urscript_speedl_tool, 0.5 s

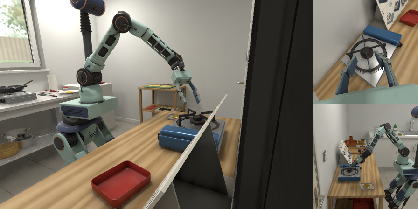R 171 184 842, 23 70 -67, -95 0 -32, 66. Base. Camera 354, 0 24 97, 100 2 0

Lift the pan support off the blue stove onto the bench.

speedl(in_tool([-0.019, 0.001, 0.087, 0.00, 0.00, 0.00]), a=5)
rq_move(211)
set_base([0.000, 0.000, 0.000])
